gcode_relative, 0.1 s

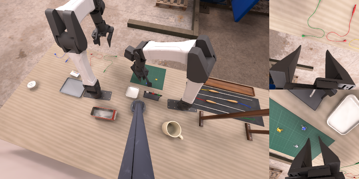R 196 -4 45, 3 2 -100, -63 78 0, 26. L 397 298 131, 8 -2 -100, 6 100 -1, 75. Camera -105 8 619, 36 5 -93, 14 -99 0

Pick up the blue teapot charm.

T1 G91 G1 X2.3 Y-13.4 Z-1.4 A-1.1 B-0.6 C1.0 S26.8
